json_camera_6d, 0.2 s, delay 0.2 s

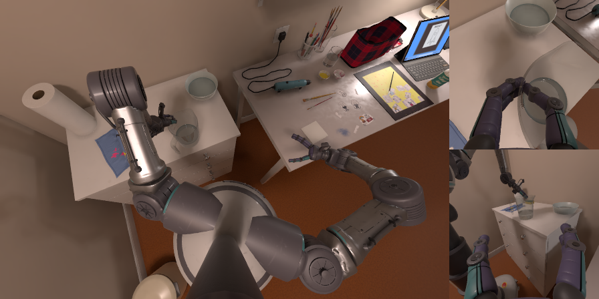R 247 -5 633, -96 -22 16, 27 -89 37, 83, tips 0 -50 96, 8 49 97, -8 49 97. L -212 -125 714, 21 -31 93, 94 31 -11, 0, tips 0 3 95, 8 -4 96, -8 -6 97. Camera 1571, 0 -36 -93
{"right": {"position": [0.247, -0.005, 0.633], "rotation": [-0.061, -0.399, -0.915, 0.267, -0.890, 0.370], "gripper": 0.083, "thumb": [0.000, -0.050, 0.096], "index": [0.008, 0.049, 0.097], "middle": [-0.008, 0.049, 0.097]}, "left": {"position": [-0.212, -0.125, 0.714], "rotation": [0.257, -0.897, -0.361, 0.943, 0.315, -0.111], "gripper": 0.000, "thumb": [0.000, 0.003, 0.095], "index": [0.008, -0.004, 0.096], "middle": [-0.008, -0.006, 0.097]}}

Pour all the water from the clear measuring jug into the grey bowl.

{"right": {"position": [0.247, -0.005, 0.633], "rotation": [-0.061, -0.399, -0.915, 0.267, -0.890, 0.370], "gripper": 0.083, "thumb": [0.000, -0.050, 0.096], "index": [0.008, 0.049, 0.097], "middle": [-0.008, 0.049, 0.097]}, "left": {"position": [-0.212, -0.125, 0.714], "rotation": [0.256, -0.897, -0.361, 0.943, 0.314, -0.112], "gripper": 0.000, "thumb": [0.000, 0.004, 0.095], "index": [0.008, -0.005, 0.097], "middle": [-0.008, -0.007, 0.097]}}
